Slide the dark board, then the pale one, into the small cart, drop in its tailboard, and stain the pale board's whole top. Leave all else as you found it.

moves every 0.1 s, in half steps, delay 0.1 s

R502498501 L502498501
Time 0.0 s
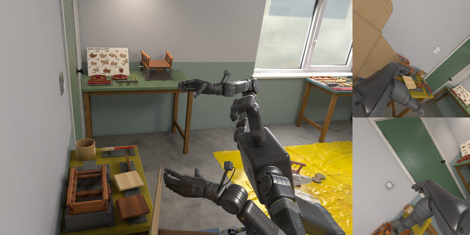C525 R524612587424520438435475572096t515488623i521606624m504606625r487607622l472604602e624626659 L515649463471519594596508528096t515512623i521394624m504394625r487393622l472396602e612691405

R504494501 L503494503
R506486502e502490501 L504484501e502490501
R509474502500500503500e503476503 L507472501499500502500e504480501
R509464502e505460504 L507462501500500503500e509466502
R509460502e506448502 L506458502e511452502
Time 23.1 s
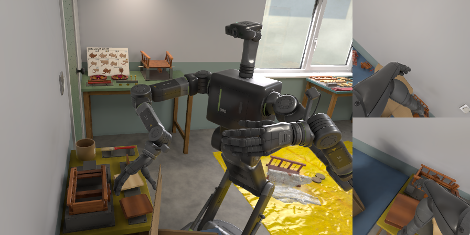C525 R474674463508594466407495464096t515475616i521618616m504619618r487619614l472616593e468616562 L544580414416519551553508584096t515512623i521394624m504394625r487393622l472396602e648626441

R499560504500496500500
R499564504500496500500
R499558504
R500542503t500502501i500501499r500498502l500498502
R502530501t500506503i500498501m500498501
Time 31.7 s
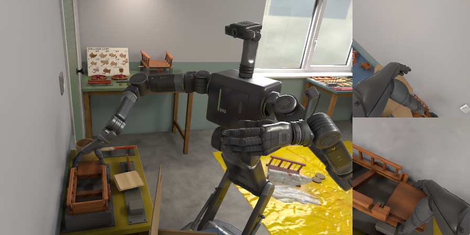C525 R417685512500595469404492475096t515485621i521611621m504607624r487610620l471607600e462615605 L544580415416519551553508584096t515512623i521394624m504394625r487393622l472396602e648627440

Rt499498499i500502499m500503499r500501498l501502498
Rt499497498i500503498m500503498r500503498l501503498
Rt501493496i500507495m500507496r500507496l501506495
R500496500500500500500t498494497i500509495m500507497
Ri500506497m500506498r500505497
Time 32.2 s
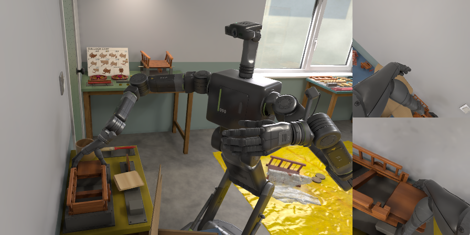C525 R417686512500595469404492475096t515480619i521614618m504611621r487613618l471612597e462615605 L544580415416519551553508584096t515512623i521394624m504394625r487393622l472396602e648627440

Rt500499499i500500501m500503499
Ri500497502
hold
Rr501500500
hold
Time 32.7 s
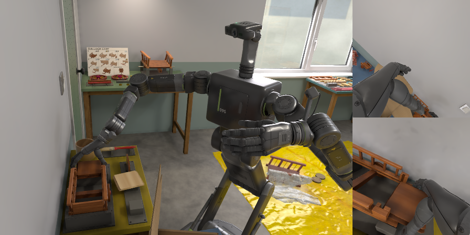C525 R417685512500595469404492475096t515476616i521617617m504618619r487618615l472613596e462615605 L544580415416519551553508584096t515512623i521394624m504394625r487393622l472396602e648627440

hold
R502480504
R503460508
R504442511498492506500e502472528
R505440515494482510500e506472542
R503452518491474516500e509482548
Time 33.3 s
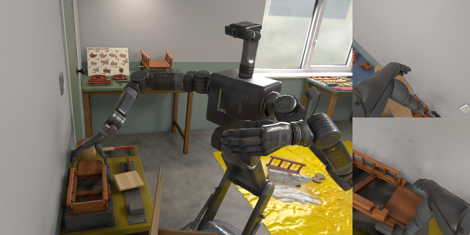C525 R417677513499595468405489472096t515476616i521617617m504618619r488618615l472613596e462612608 L544580415416519551553508584096t515512623i521394624m504394625r487393622l472396602e648627441

R504470520489470519500
R506478521487466521500
R507480522487466521500
R507478522489466522500
R507480522489466522500
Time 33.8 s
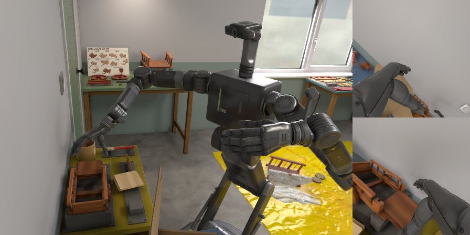C525 R418670518493590458419470449096t515476616i521617617m504618619r488618615l472614596e465610620 L544580415416519551553508584096t515512623i521394624m504394625r487393622l472396602e648627441

R507480519487466521500
R504482517487468521500
R498486509487468521500
R493490502487466521500
R491492495487466521500
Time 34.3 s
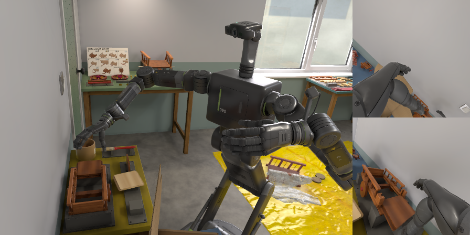C525 R419666521491584446444451433096t515476616i521617617m504618619r488618615l472614595e469611628 L544580415416519551553508584096t515512623i521394624m504394625r487393622l472396602e648627441

R489494491489466519500
R488494492487468521500
R487496494489468522500
R488498495489468522500
R491498495489468519500
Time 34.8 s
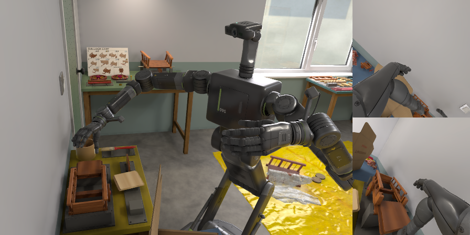C525 R415665519493576435476436427096t515476616i521617617m504618619r488618615l472614595e467615624 L544580415416519551553508584096t515512623i521394624m504394625r487393622l472396602e648627441

R494506495488472516500
R497516492491478513500
R500522482496488507500
R505522476
R509512468
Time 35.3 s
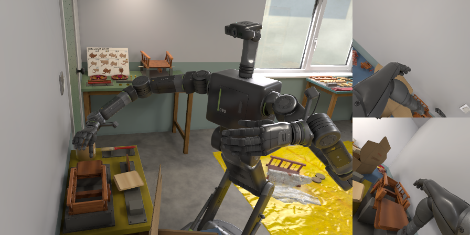C525 R414668515498571429497429429096t515476616i521617617m504618619r488618615l472614595e465620614 L544580415416519551553508584096t515512623i521394624m504394625r487393622l472396602e648626441

R512502462
R515498447
R519496429
R521496415
R522496408
